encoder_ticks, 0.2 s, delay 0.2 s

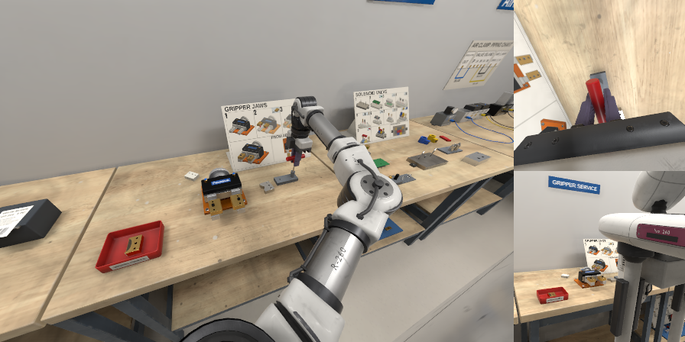R joints 72 101 -84 63 -83 100 -93, 728 -407 977, 1 0 -100, -100 8 -1, 17. Torso joints 579. Base. Camera 250 -34 1384, 73 -31 -61, -39 -92 0
2868,3195,1097,2766,1105,3188,986,17,579,0,0,2048

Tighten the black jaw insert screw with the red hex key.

2868,3195,1097,2766,1105,3188,985,38,579,0,0,2048
